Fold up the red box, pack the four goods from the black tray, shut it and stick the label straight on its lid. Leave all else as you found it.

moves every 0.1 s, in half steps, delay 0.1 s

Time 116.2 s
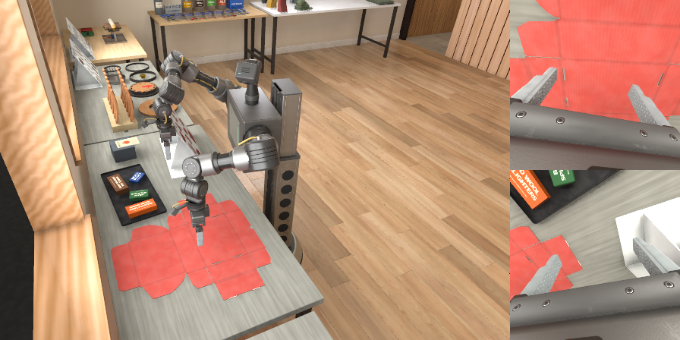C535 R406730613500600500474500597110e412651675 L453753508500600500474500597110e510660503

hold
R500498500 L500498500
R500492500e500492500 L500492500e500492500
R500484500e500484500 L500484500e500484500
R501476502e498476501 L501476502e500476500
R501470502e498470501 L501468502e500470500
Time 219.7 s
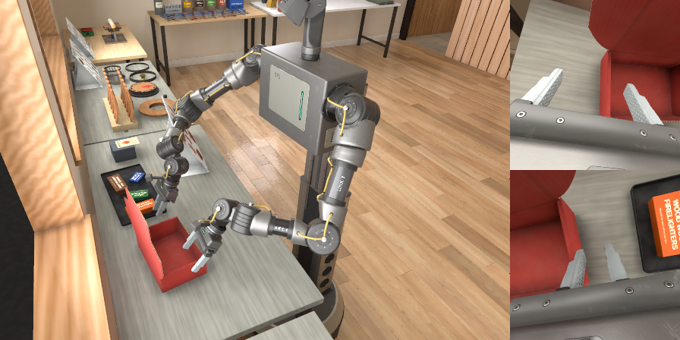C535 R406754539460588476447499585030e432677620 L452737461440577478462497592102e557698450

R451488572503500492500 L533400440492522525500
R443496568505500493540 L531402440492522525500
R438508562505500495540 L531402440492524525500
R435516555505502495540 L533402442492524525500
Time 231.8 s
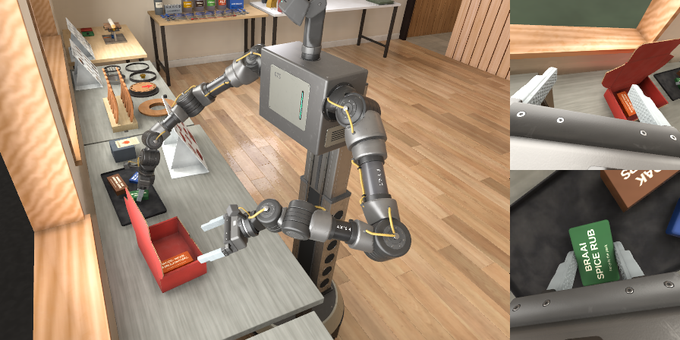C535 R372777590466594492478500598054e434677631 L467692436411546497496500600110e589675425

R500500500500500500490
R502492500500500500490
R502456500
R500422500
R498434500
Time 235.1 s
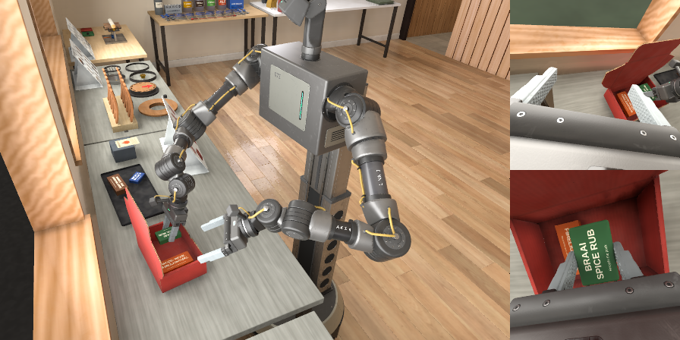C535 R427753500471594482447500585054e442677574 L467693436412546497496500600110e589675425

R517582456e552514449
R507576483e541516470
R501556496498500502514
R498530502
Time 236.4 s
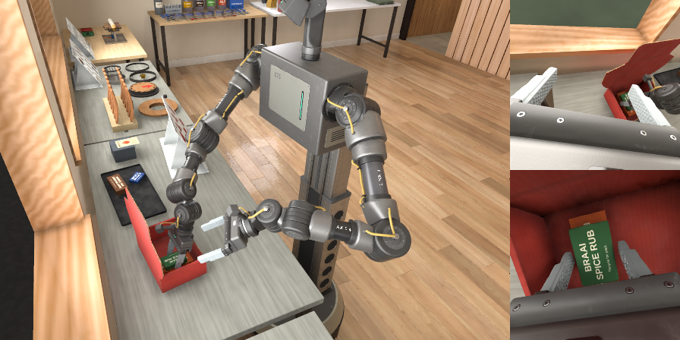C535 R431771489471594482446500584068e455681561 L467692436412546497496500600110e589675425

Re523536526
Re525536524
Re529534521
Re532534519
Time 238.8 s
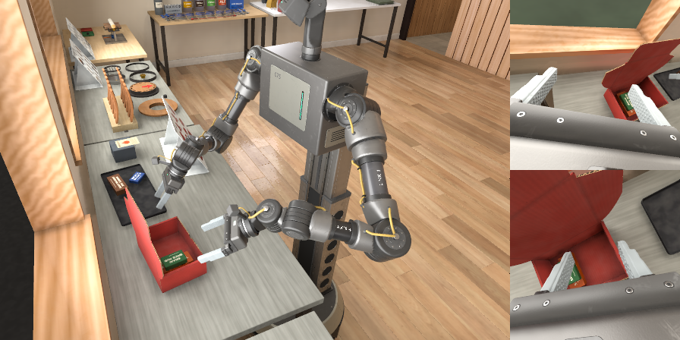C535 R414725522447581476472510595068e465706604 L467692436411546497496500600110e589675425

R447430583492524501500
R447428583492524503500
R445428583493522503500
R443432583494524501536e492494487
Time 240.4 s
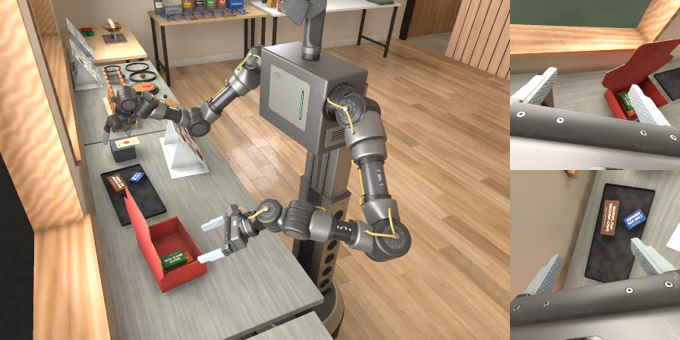C535 R361700589460590516556511582104e441688612 L467692436411546497496500600110e589675425

R423504582502538486500
R430504575502534486500
R457502546501522492500
R483498518
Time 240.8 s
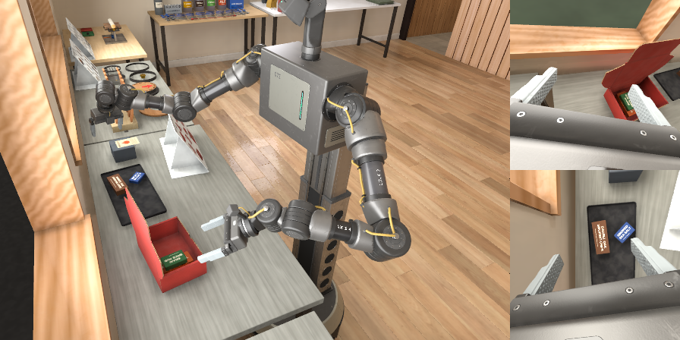C535 R344702608478594527579501562104e428671614 L467692436412546497496500600110e589675425

hold
hold
hold
hold
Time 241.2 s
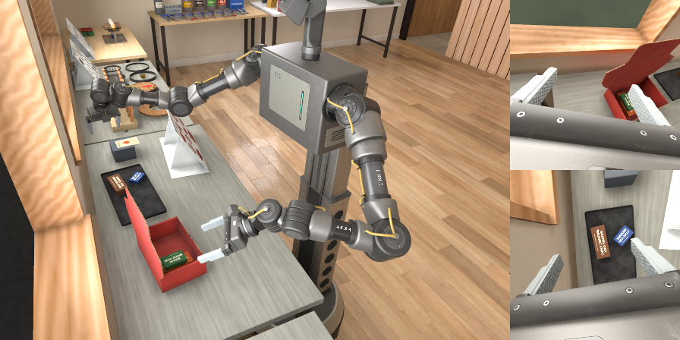C535 R342702611480594528581500558104e426668614 L467692436411546497496500600110e589675425

hold
R500502500
hold
hold
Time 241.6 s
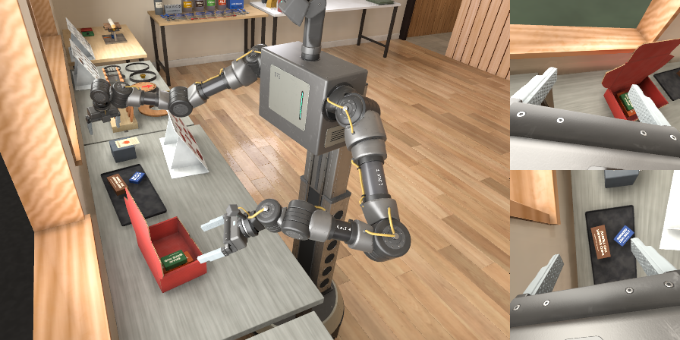C535 R341702611480594528581500559104e426668614 L467692436412546497496500600110e589675425

hold
hold
R500504500 L500502500
R500510500e498508500 L500510500e502510500
R500520500e498520500 L500520500e500522500
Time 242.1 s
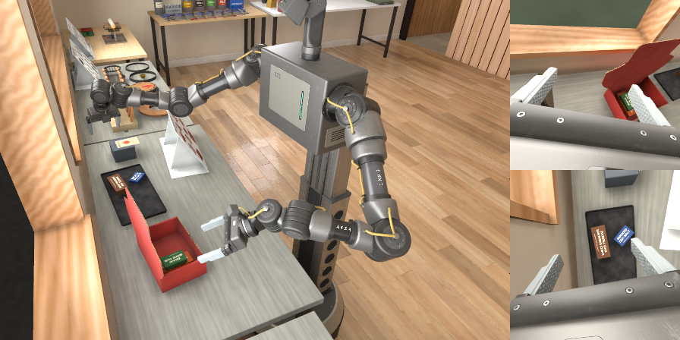C535 R342702611480594528581500559104e426668614 L467693436412546497496500600110e589675425

R500530500e498532500 L500532500e500534500
R500540500e500540500 L500540500e502540500
R500550500e500544500 L500550500e504546503
R500554500e500546498 L500554500e503548505
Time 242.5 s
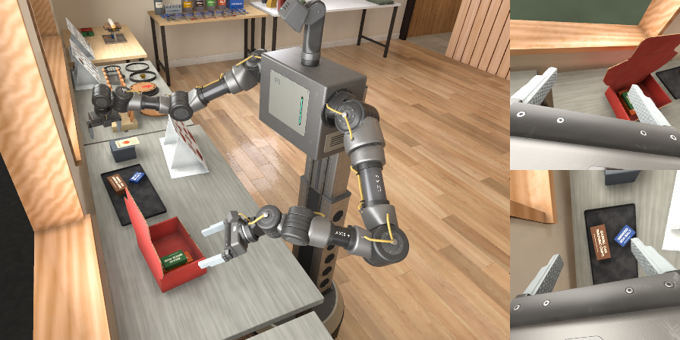C535 R342708611480594528581500559104e426674614 L467699436411546497496500600110e589681425

R500546500e500542498 L500548502e502546502
R500542500e500542500 L502542502e502542500
R500540500e500542500 L502540500e502542500
R500540500e500542500 L500540500e500542500
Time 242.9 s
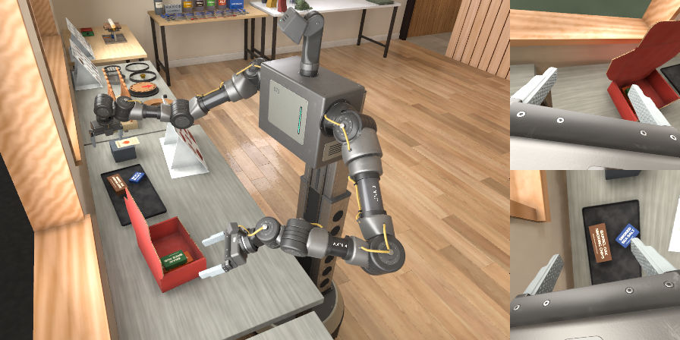C535 R341718611480594528581500559104e427683614 L467708436411546497496500600110e590691425

R500538500e500540500 L500538500e500540498
R500540500e500540500 L500540500e500540500
R500540500e500540500 L500540500e500540500
R502540500e500540500 L500540500e500540500
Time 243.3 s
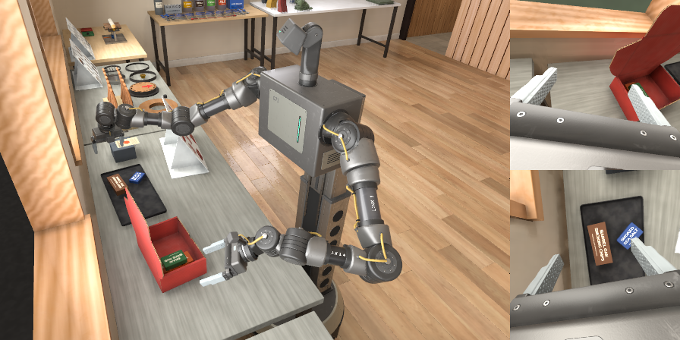C535 R341726611480594528581500559104e427692614 L467716436411546497496500600110e590699425

R500536500e500538500 L500536500e500538498
R500540500e500540500 L500540500e502540500
R500540500e500540500 L500540500e500540500
R502540500e500540500 L500540500e502542500
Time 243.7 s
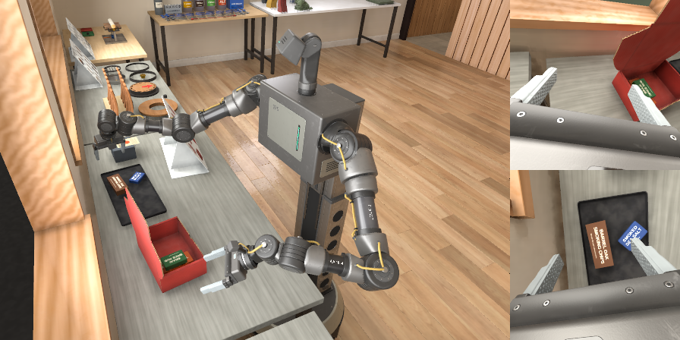C535 R341734611480594528581500559104e426700614 L467725436411546497496500600110e590708425

R500540500e500540500 L500540500e502540500
R500538500e500540500 L500538502e500540498
R500538500e498540500 L500538500e500540498
R500538500e500542500 L500538500e500540498
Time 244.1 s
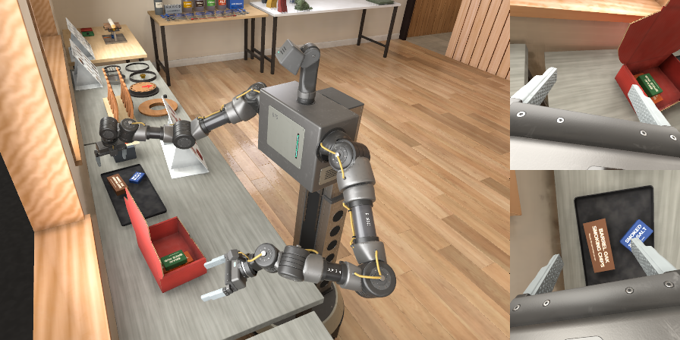C535 R341744611480594528581500559104e427708614 L467734436411546497496500600110e590716425

R500540500e500542500 L502540500e502542500
R500538500e500542500 L502540500e500542498
R500530500e498538500 L500530500e499536496
R500518500e498526500 L500518500e499522496
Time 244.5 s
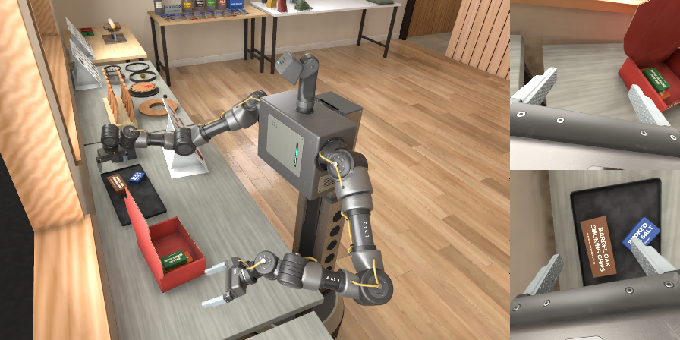C535 R341752611480594528581500559104e426717614 L467743436411546497496500600110e590725425

hold
hold
hold
L500502500
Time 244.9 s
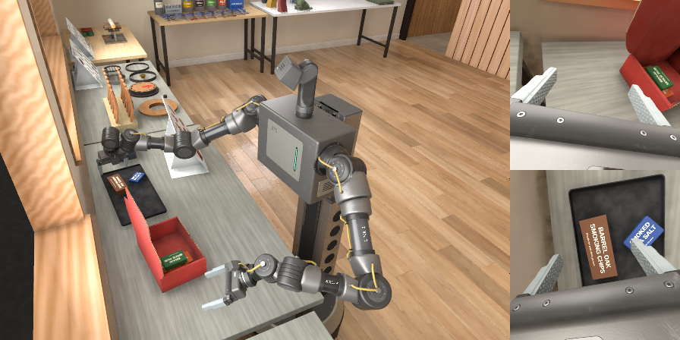C535 R341754611480594528581500559104e426720614 L467745436411546497496500600110e589727425

hold
R500502500500500500475
R504528499
R508568499500498498471
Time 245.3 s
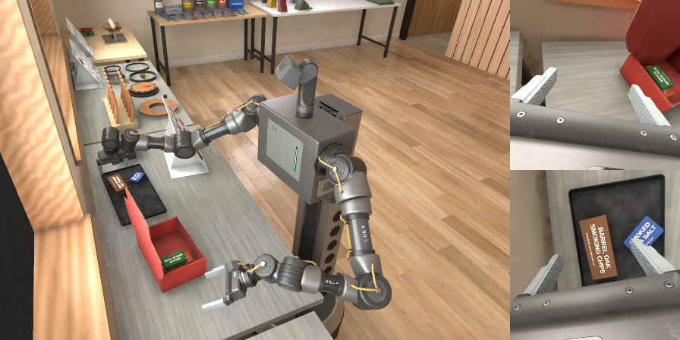C535 R341754611480594528581500559104e426720614 L467745436412546497496500600110e589728425

R508588499
R504578499
R502562498
R502554500
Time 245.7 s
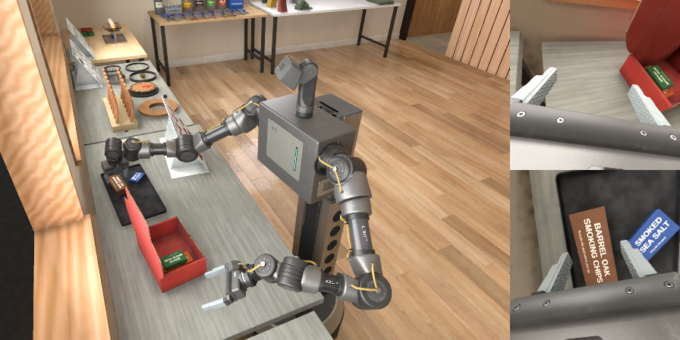C535 R343767610480594528581499559075e429725613 L467745436412546497496500600110e589728425

R502538500
hold
R500504500
R500500500500500500460
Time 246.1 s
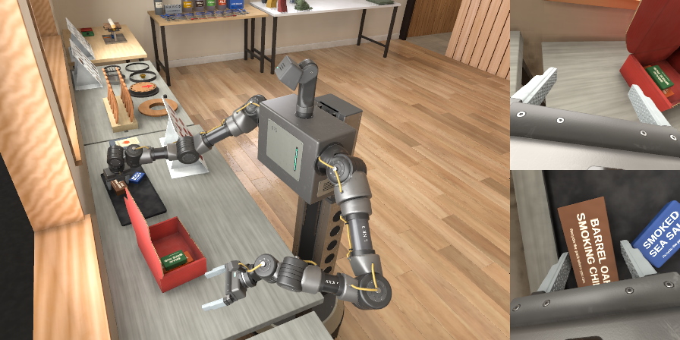C535 R343777610480594528580499559075e430726612 L467745436412546497496500600110e589728425

R500500500500500500460
R500498500500500500460
R500500500500500500460
R500500500500500500460
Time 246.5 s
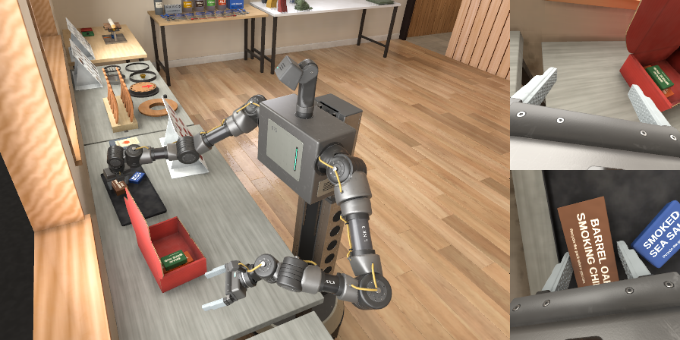C535 R343777610480594528580499559059e430726612 L467745436412546497496500600110e589728425

R500500500500500500490
R500500500500500500490
R500472500500500500490
R500430500
R500426500
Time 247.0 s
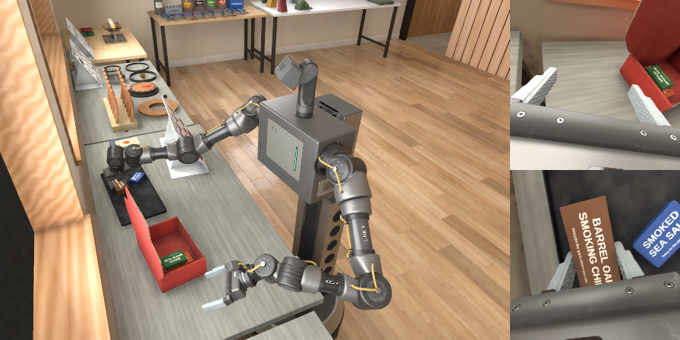C535 R343776610480594528580499559056e430726612 L467745436412546497496500600110e589728425

R500460500
hold
R500500502
hold
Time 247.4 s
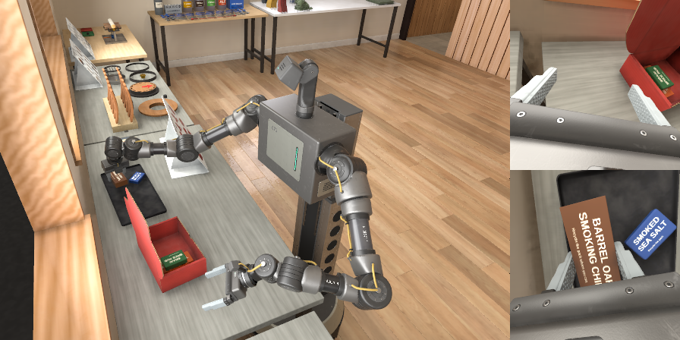C535 R343766610480594527580500559056e429724613 L467745436411546497496500600110e589728425

hold
hold
hold
hold
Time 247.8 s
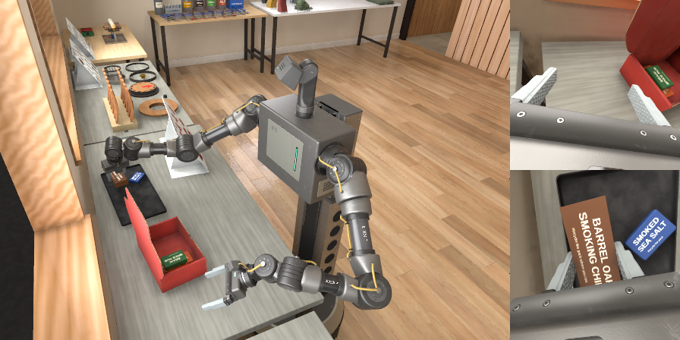C535 R343766610480594528580499559056e429725613 L467745436412546497496500600110e589728425

hold
hold
R502498500
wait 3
R500494500 L500494500
R500480500e499482504 L500482500e500482500
R500462500e499464504 L500464500e502466500
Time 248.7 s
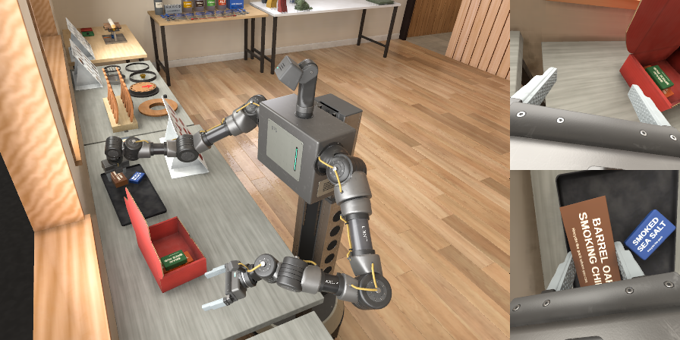C535 R343766610480594528580499559056e429725613 L467745436412546497496500600110e589727425

R500448500e500454502 L502450500e500454498
R502448500e500456500 L502448502e500454498
R500450500e500456500 L500450500e500452498
R500456500e500458500 L500456500e500456500
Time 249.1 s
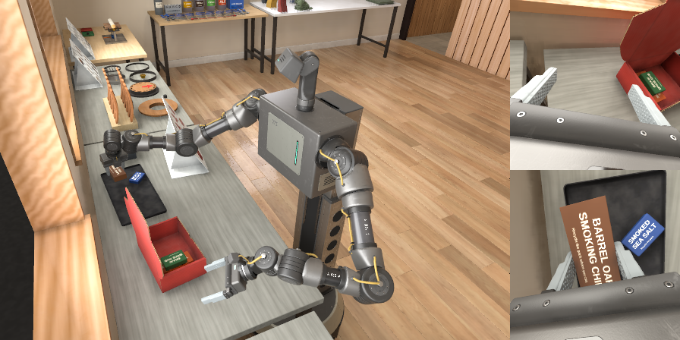C535 R343758610480594527580500559056e428716614 L467737436411546497496500600110e589719424

R500460500e500460500 L500460500e502460500
R502464500e502462500 L500464500e502462502
R500472500e502462500 L500472500e505464505
R500486500e502478500 Le505482505
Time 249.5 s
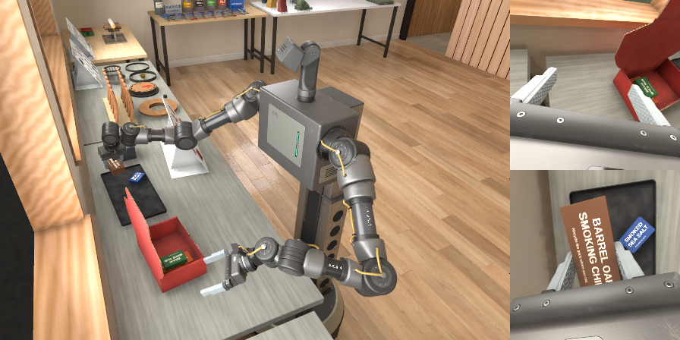C535 R343748610480594528580499559056e428708614 L467727436411546497496500600110e589710424

hold
L500500500
hold
hold
